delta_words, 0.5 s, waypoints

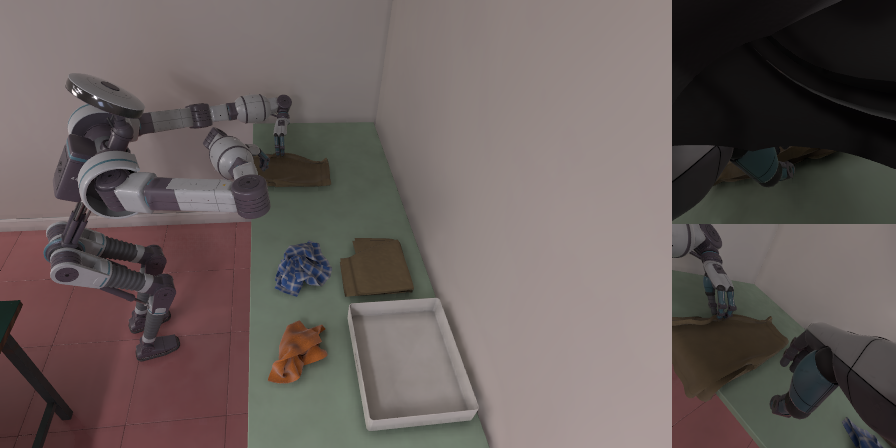R -294 1196 1597, 15 99 8, 87 -17 46, 55, tips 21 20 153, 30 96 154, 5 96 155. L -215 1329 1940, 3 94 -34, -8 34 94, 24, tips 21 -36 153, 30 -80 155, 6 -81 155. Base. Camera 1371, 4 69 73, 100 -6 0

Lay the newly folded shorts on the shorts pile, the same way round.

R right 0 close 1t500500500i500500500m500500500 L left 10 up 42 away 1 tipaway 5 ccw 13 tipleft 1 open 11t500506500i500494500m500495500 B500500500
